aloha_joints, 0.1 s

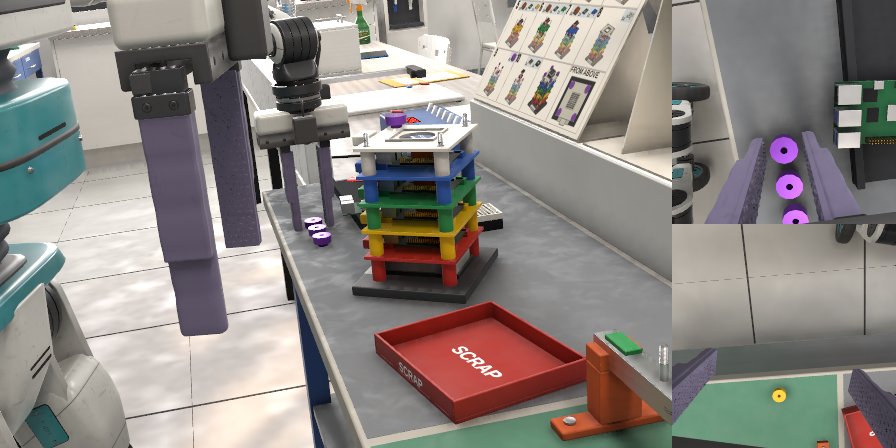R joints -28 111 26 105 107 -82 23, 403 -429 208, 0 0 -100, 0 100 0, 128. L joints 73 59 -95 115 74 -76 -19, 388 262 16, 0 0 -100, 98 22 0, 36. Torso joints 380. Base. Camera 510 -901 379, -7 95 -30, 99 4 -11
[1.275, 1.037, -1.654, 2.005, 1.285, -1.329, -0.339, 0.28, -0.486, 1.934, 0.456, 1.826, 1.868, -1.438, 0.403, 1.00, 0.380, 0.000, 0.000, 0.000]

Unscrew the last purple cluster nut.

[1.294, 1.039, -1.641, 2.014, 1.307, -1.352, -0.356, 0.28, -0.485, 1.933, 0.456, 1.826, 1.867, -1.438, 0.402, 1.00, 0.380, 0.000, 0.000, 0.000]
